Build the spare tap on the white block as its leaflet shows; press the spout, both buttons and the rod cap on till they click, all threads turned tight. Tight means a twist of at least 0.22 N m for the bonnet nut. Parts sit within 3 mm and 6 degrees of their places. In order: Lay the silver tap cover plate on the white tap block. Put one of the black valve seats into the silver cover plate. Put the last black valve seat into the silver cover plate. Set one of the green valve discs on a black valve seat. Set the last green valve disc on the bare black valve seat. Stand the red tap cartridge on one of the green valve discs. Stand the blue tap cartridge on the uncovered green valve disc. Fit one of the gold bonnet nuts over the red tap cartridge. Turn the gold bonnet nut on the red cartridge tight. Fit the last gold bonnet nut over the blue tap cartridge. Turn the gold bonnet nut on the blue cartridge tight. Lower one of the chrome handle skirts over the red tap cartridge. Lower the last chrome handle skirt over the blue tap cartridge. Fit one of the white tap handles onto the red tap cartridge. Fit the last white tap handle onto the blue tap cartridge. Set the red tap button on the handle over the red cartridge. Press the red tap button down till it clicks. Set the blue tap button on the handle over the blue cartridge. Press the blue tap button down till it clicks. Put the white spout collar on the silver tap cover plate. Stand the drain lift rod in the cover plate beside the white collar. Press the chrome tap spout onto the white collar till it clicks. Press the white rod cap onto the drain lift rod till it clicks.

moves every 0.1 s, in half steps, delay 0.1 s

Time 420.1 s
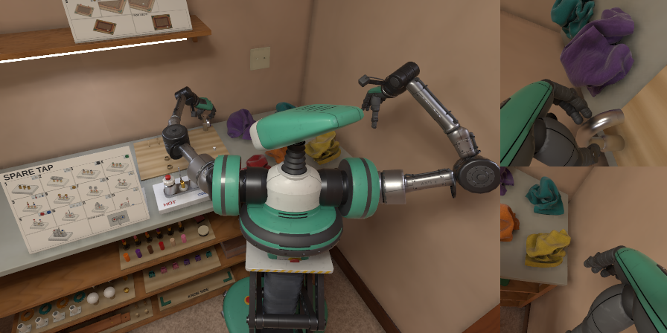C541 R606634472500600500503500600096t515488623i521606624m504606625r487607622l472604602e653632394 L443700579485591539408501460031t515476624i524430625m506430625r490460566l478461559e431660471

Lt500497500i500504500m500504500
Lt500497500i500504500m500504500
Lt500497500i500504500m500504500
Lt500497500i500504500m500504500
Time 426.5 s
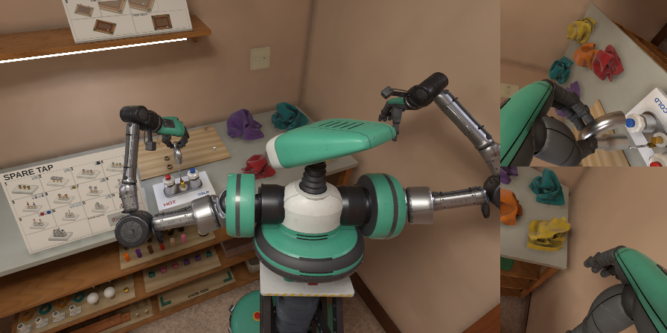C541 R616634454500600500501500600096t515488623i521606624m504606625r487607622l472604602e664631376 L435654458484591537408500460014t515468624i523439625m507440625r490457556l478458550e418671378

hold
L501494498
L501490498
L500494500
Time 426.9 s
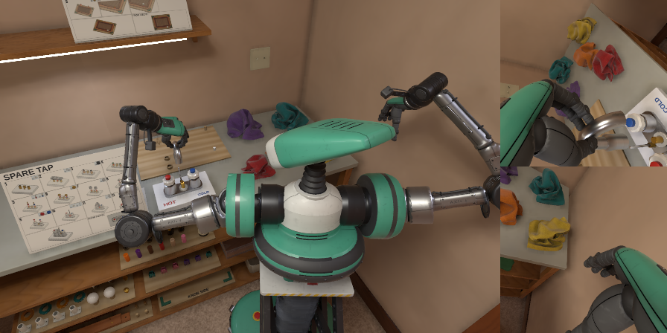C541 R616634454500600500501500600096t515488623i521606624m504606625r487607622l472604602e664631377 L435654458484591537408501460014t515468624i523439625m507440625r490457556l478458550e418671379

L501504498
L502526497
L503544495i498516494m498516492
L502558497
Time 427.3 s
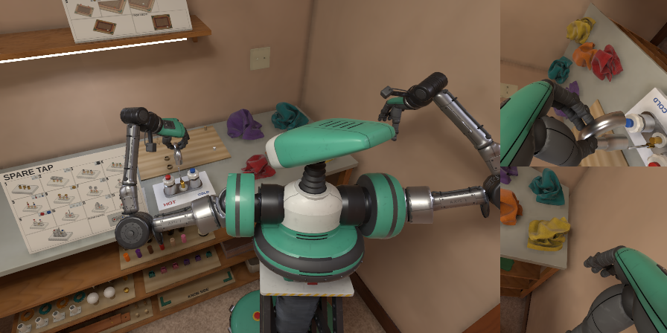C541 R616634454500600500501500600096t515488623i521606624m504606625r487607622l472604602e664631377 L435658457484591537408500460014t515468624i523439625m506440625r490457556l478458550e419673375

L502560497
L502552497
L502540497
L501526498e508518488
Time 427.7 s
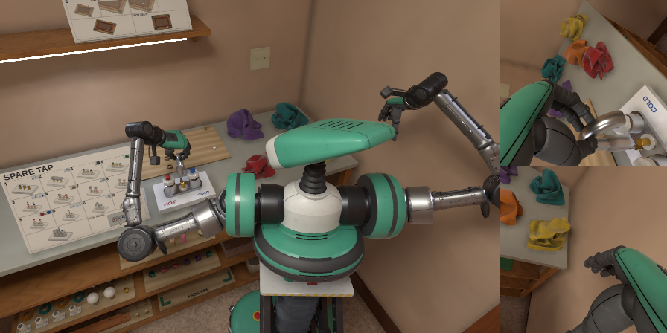C541 R616634454500600500501500600096t515488623i521606624m504606625r487607622l472604602e664631377 L435669457484591537408500460014t515468624i524439625m504440625r490457556l478458550e422677368

L501516498e505514496
Le502506497
hold
L500498500
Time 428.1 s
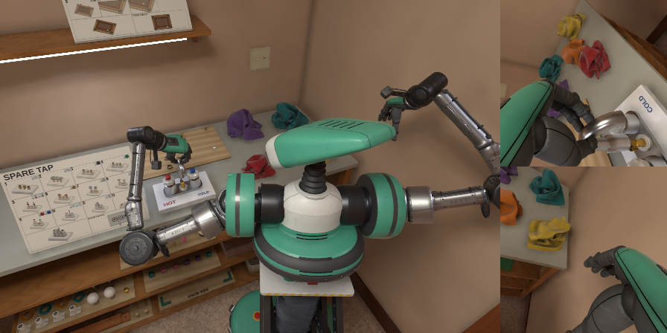C541 R616634454500600500501500600096t515488623i521606624m504606625r487607622l472604602e664631377 L435672457484591537408500460014t515468624i524439625m504440625r490457556l478458550e423679368

hold
L500500500
L500506500502498501500
L499512502
L498524503504496501500t503468486i497517493
L499532504
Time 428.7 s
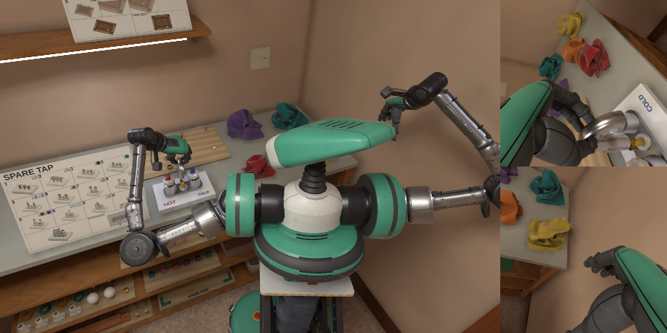C541 R616634454500600500501500600096t515488623i521606624m504606625r487607622l472604602e664631377 L435673457483591538409500459014t515468624i524439625m504440625r490457556l478458550e424680366

L501532503503498502500
L500524500
L500516500
L500510500
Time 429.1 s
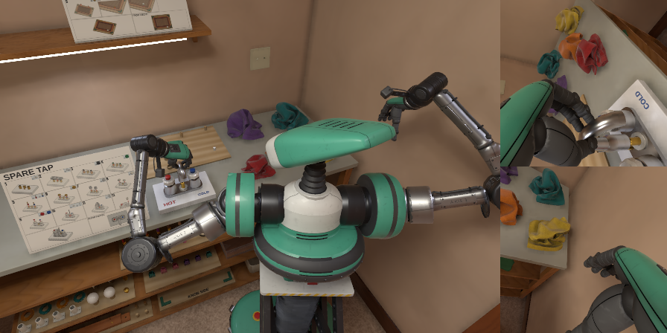C541 R616634454500600500501500600096t515488623i521606624m504606625r487607622l472604602e664631377 L435680458482590539409500458014t515468624i524439625m504440625r490457556l478458550e426681363

hold
hold
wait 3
L500502500
L500508500
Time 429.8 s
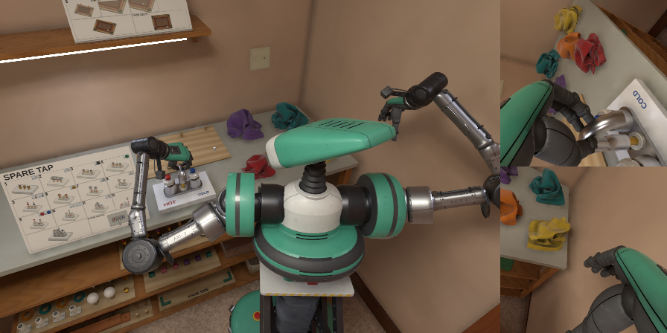C541 R616634454500600500501500600096t515488623i521606624m504606625r487607622l472604602e664631377 L435681458482590539409500458014t515468624i524439625m504440625r490457556l478458550e426681362

L500512500
L501512498
L500512500
L500510500
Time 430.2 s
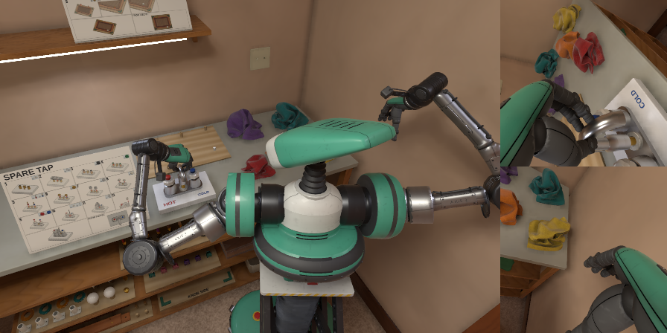C541 R616634454500600500501500600096t515488623i521606624m504606625r487607622l472604602e664631377 L435683458482590539409500458014t515468624i524439625m504440625r490457556l478458550e427682361

L500510500
L501510498
L501510498
L500510500e503508499
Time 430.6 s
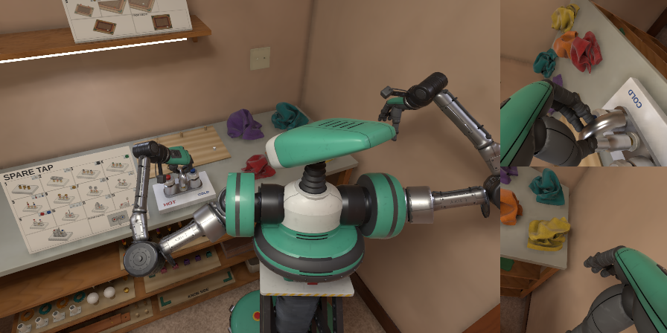C541 R616634454500600500501500600096t515488623i521606624m504606625r487607622l472604602e664631377 L435686458482590539409500458014t515468624i524439625m504440625r490457556l478458550e428682360

L500512500
L500512500
L500508500t502468486i497518493
L500498500
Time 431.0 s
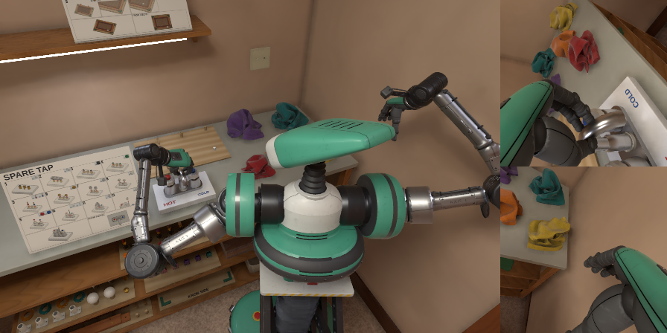C541 R616634454500600500501500600096t515488623i521606624m504606625r487607622l472604602e664631377 L435688458482590539409500458014t515468624i524439625m504440625r490457556l478458550e428684359

hold
hold
hold
hold
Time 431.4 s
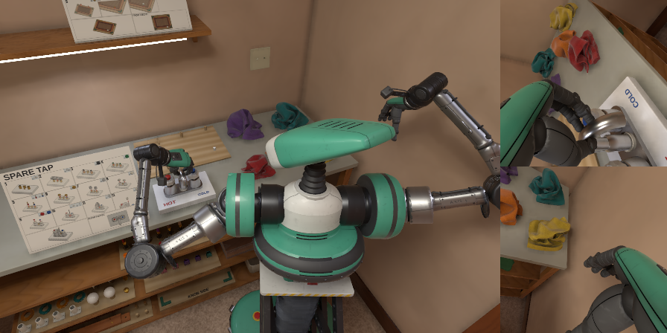C541 R616634454500600500501500600096t515488623i521606624m504606625r487607622l472604602e664631377 L435688458482590539409500458014t515468624i524439625m504440625r490457556l478458550e428683359

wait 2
L500498500500498500500
L502500501500496500500
L503502499
L501508498
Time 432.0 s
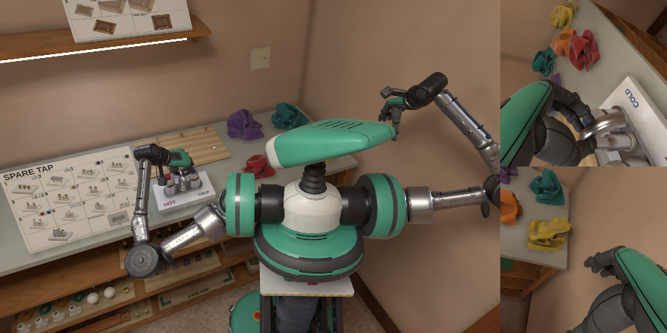C541 R616634454500600500501500600096t515488623i521606624m504606625r487607622l472604602e664631377 L435688458481590539410500456014t514468624i524439625m504440625r490457556l478458550e428683359

L500512500
L499516502
L498518503
L496522502
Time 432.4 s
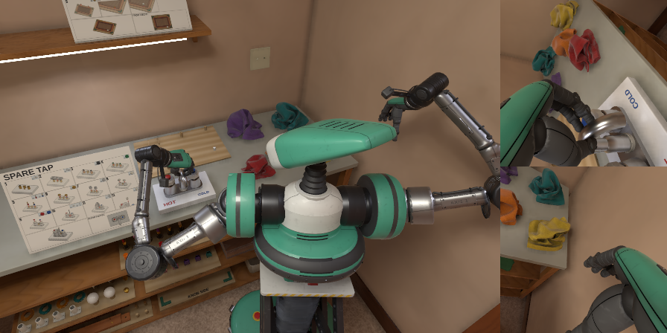C541 R616634454500600501501499600096t515488623i521606624m504606625r487607622l472604602e664631377 L436688457481590540410501456014t514469624i524440625m504440624r490457556l478458550e429684358

L495526504
L494530505498500499500t505467485i497516493m501515493
L497502505498500499500
hold
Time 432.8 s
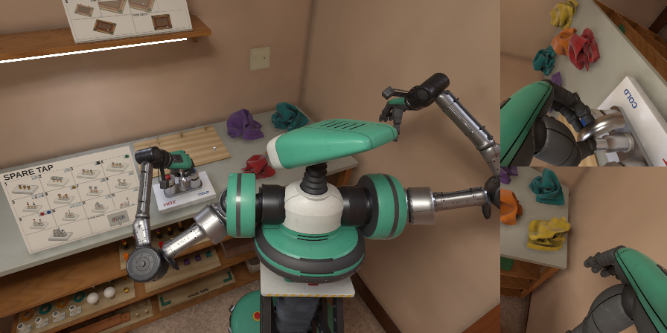C541 R616634454500600501501499600096t515488623i521606624m504606625r487607622l472604602e664631377 L435689457481589541410501456014t514469624i524441625m505441624r490457556l478458550e429684357

hold
hold
L501504503
hold
